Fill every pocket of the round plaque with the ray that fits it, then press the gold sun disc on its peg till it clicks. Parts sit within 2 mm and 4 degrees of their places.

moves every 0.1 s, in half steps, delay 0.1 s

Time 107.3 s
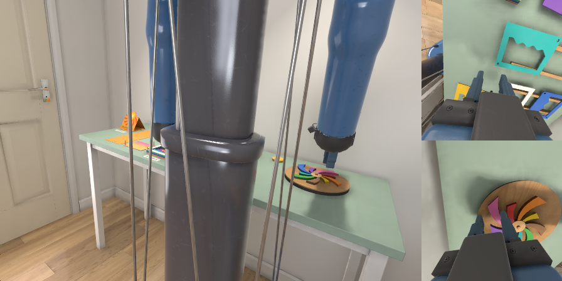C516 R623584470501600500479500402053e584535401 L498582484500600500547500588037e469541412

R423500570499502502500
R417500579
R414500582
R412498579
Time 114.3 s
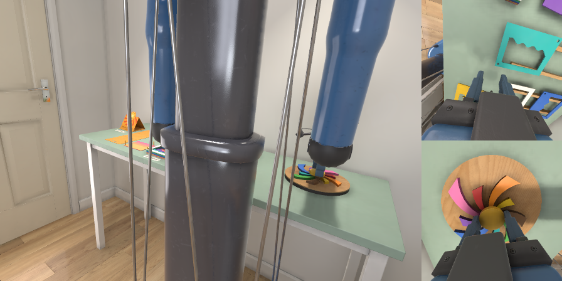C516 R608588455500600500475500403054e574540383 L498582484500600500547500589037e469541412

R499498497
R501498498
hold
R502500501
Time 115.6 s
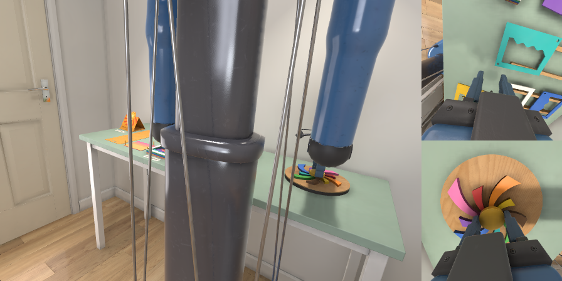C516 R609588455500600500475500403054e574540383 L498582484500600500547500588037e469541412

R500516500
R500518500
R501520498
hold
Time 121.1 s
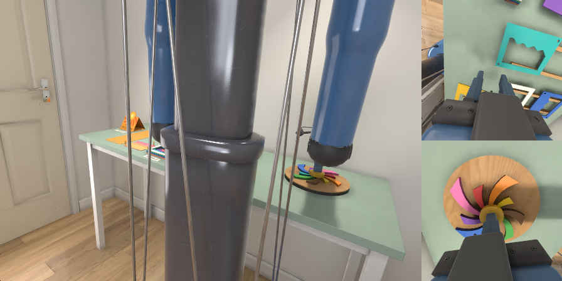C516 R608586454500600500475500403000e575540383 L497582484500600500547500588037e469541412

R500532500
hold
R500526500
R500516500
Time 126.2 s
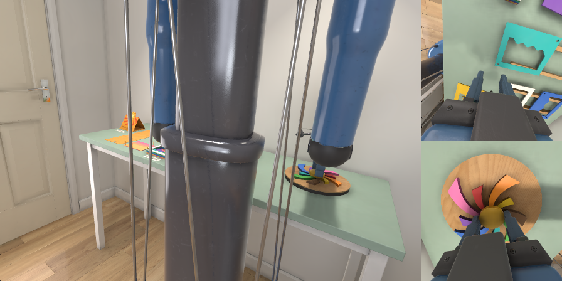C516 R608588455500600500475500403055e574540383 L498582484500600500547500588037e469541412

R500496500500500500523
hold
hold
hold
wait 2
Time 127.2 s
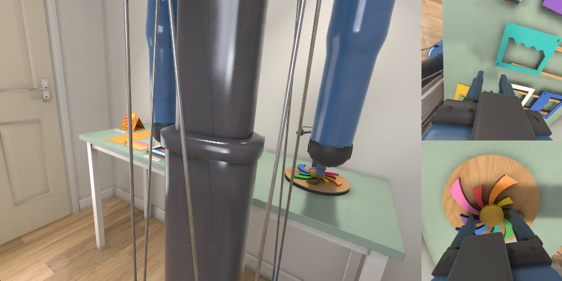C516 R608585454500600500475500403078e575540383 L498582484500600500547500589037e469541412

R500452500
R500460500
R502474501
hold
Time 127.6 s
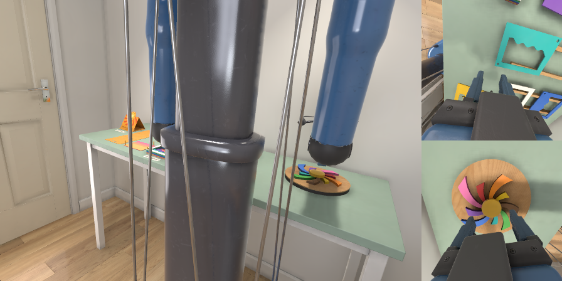C516 R608575454500600500475500403078e576540386 L498582484500600500547500588037e469541412

R500498500
hold
hold
hold
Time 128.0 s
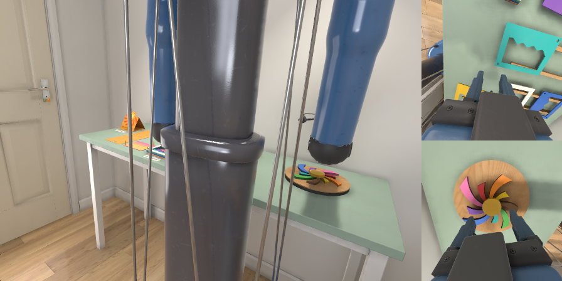C516 R608573455500600500475500403078e576540386 L498582484500600500547500588037e469541412

hold
hold
hold
hold
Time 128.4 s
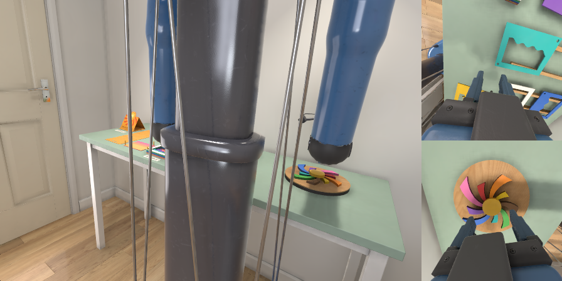C516 R608573455500600500475500403078e576540386 L498582484500600500547500588037e469541412

hold
hold
hold
hold
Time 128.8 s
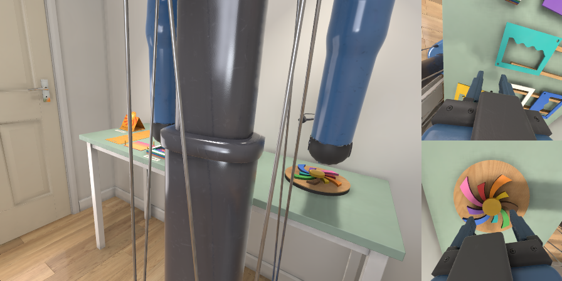C516 R608573455500600500475500403078e576540386 L498582484500600500547500588037e469541412

done
